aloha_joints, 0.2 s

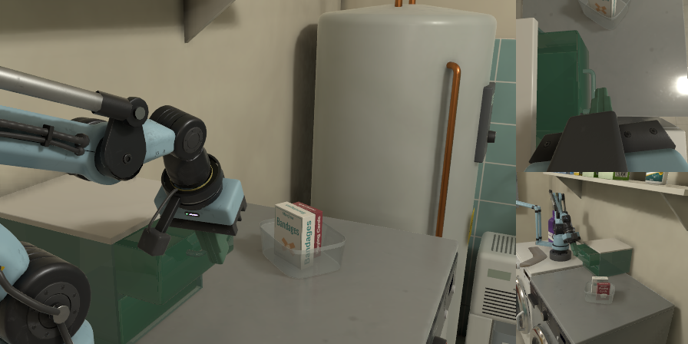R joints -33 -38 109 12 61 -23, 217 185 139, 31 41 -86, 80 -60 0, 0. Camera 49 -464 451, 31 90 -29, 95 -32 1
[-0.573, -0.668, 1.911, 0.203, 1.071, -0.404, 0.00]

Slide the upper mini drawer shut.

[-0.758, -0.700, 1.891, 0.105, 1.042, -0.197, 0.02]
